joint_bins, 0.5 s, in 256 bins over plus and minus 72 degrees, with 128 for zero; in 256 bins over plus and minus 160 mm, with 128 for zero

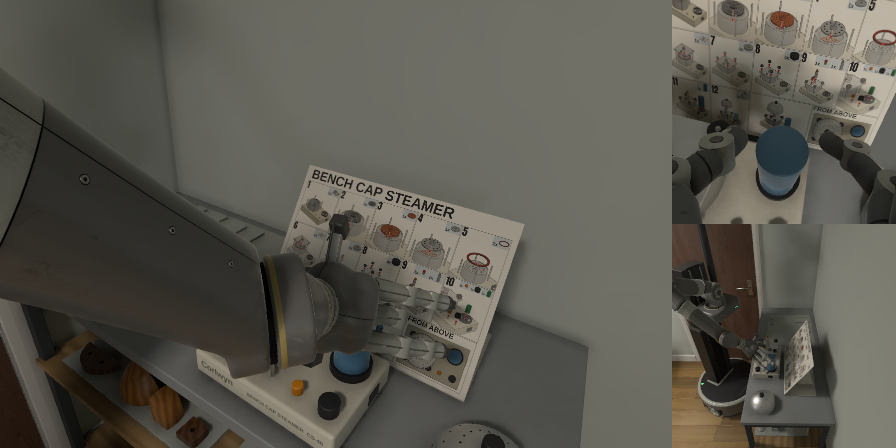R joints 87 57 53 124 58 19 -65, 580 -148 982, 70 46 -54, 57 -82 4, 68, tips 0 -47 176, 30 119 162, 0 44 178, -30 124 157. Torso joints 834. Base. Camera 282 -511 1342, 51 73 -45, 84 -54 7

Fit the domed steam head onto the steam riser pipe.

100 98 102 115 101 145 171 37 128 144 126 128 125 130 128 106 124 128 125 131 127 128 128 128
